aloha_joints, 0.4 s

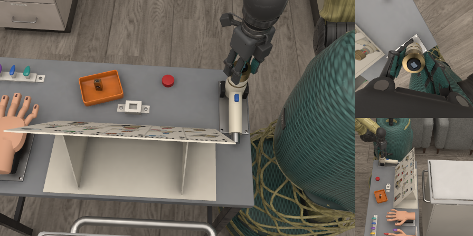R joints 170 30 53 137 151 63 117, 356 -44 127, 0 1 -100, -75 -66 -1, 47. Torso joints 396. Camera 489 485 844, 2 -46 -89, -99 -11 4
[2.964, 0.520, 0.929, 2.398, 2.643, 1.108, 2.037, 0.42, 0.396]

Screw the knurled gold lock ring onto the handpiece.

[2.960, 0.519, 0.936, 2.396, 2.637, 1.116, 2.046, 0.54, 0.395]
